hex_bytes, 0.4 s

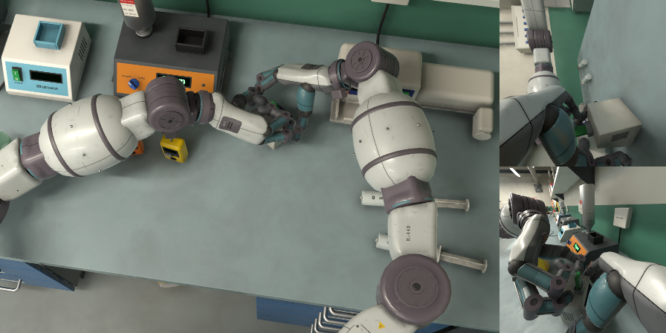R 39 1255 587, -40 81 -42, -72 0 69, 105, tips 21 -5 153, 30 121 155, 6 121 155. L 38 1205 583, 61 49 62, -73 4 68, 27, tips 24 -25 133, 25 -91 135, 9 -54 93. Camera 1312, -1 94 35, 100 2 0

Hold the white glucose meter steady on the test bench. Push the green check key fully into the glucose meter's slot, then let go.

81A7FA6A98008008001E280080080080080080080080080079B801629800800800C54800800800800800800800800800
